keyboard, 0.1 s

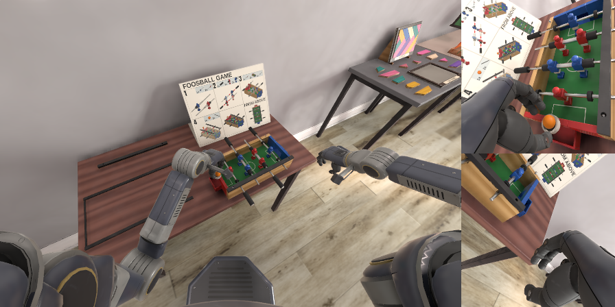R 391 592 380, 25 96 11, -44 1 90, 31, tips 15 24 124, 24 70 126, 7 70 125, -10 40 66, -22 39 59. L -57 591 361, 0 100 1, -37 1 -93, 34, tips 15 -22 125, 24 -71 125, 6 -71 125, -10 -40 66, -21 -39 60. Base. Head 0 53. Camera 700, 0 80 60, 100 0 0

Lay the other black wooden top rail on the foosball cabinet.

R> x1 L> r9
